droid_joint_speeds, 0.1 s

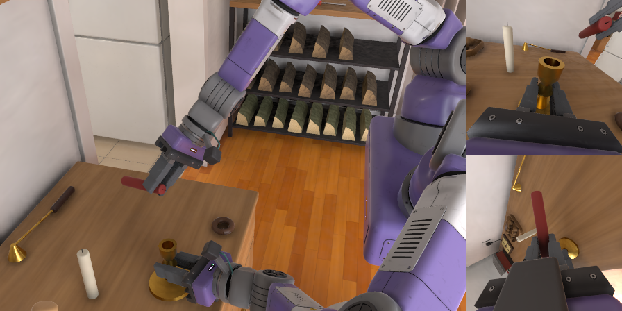R joints -38 61 -24 98 122 17 -54, 556 114 154, 49 45 -75, -45 -60 -66, 19. L joints -108 -84 -144 115 126 47 -54, 502 212 50, 95 -25 -20, -25 -97 0, 26. Torso joints 359. Camera 245 767 726, 19 -80 -57, -97 -24 2

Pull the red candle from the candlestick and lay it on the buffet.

[0.30, 0.08, 0.21, -0.28, -1.33, -0.35, -0.01, 1.00, 0.00, -0.01, 0.00, -0.01, -0.01, 0.00, 0.01, 1.00, 0.003]
